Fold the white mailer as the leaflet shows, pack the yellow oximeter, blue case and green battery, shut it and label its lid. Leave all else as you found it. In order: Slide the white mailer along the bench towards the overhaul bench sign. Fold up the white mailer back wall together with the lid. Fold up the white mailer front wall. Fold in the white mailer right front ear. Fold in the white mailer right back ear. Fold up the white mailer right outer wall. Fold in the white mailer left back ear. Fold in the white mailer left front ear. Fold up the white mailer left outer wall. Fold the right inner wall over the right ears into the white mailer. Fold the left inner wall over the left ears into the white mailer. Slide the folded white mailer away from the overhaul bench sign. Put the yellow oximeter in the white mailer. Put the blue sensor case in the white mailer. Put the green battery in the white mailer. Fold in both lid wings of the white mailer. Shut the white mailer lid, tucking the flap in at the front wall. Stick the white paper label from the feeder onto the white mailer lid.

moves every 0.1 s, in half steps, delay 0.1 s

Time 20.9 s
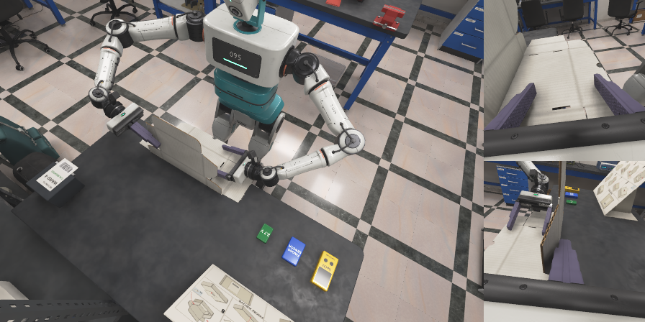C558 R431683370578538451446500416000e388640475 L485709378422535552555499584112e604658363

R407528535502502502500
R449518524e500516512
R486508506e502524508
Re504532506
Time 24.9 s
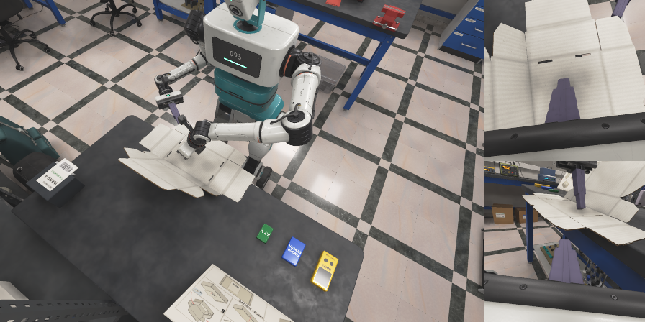C558 R441719429545517412411500454000e469696533 L452711382460588525554501584000e549627352

hold
R494500496
hold
hold
hold
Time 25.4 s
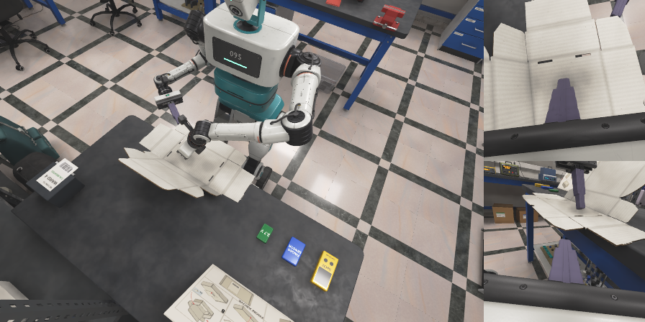C558 R440719429545517413411500454000e469696533 L452711382460588525554501584000e549627352

R535502475
R570502450
R584502441500498500500
R582502441e545506477
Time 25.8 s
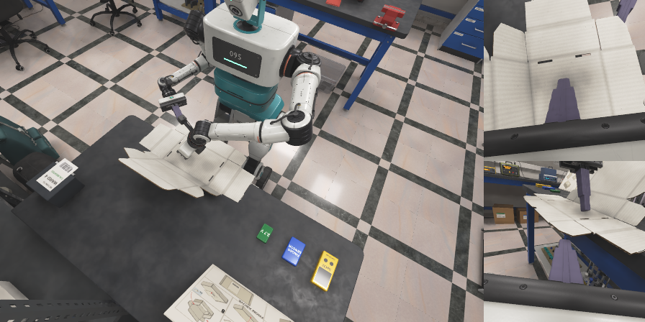C558 R450719422545517413411500454000e475697530 L452711382460588525554501584000e549627352

R582502443e547506475
R576498446500498500500e541504477
R549484472504498500500
R518470497510496502500
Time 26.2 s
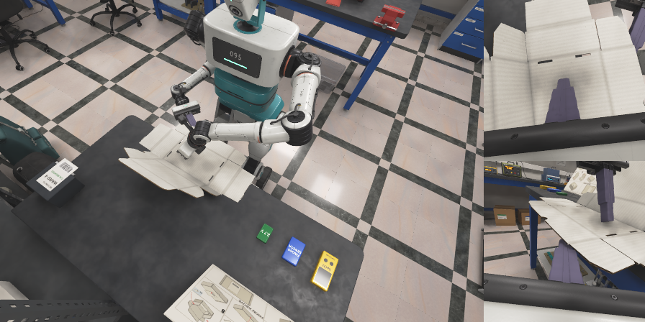C558 R467719411547517413412500453000e484697527 L452711382460588525554501584000e549627352

R504456504514488506500
R498444498516478511500
R492440486516474511500
R485444475516474513500e380538436
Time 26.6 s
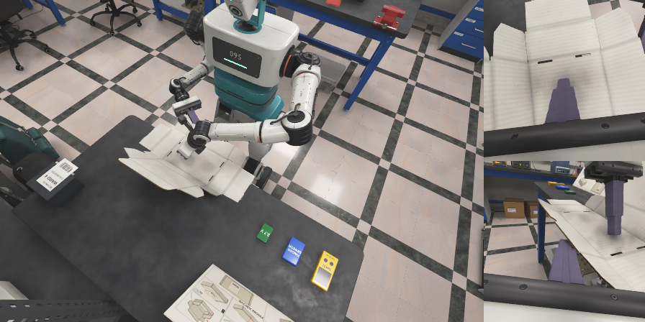C558 R469708411555530422418500443000e468701525 L452711382460588525554501584000e549627352

R475452461518474515500e367534406
R470458451516474515500
R464476445516474515500
R462492441513474516500
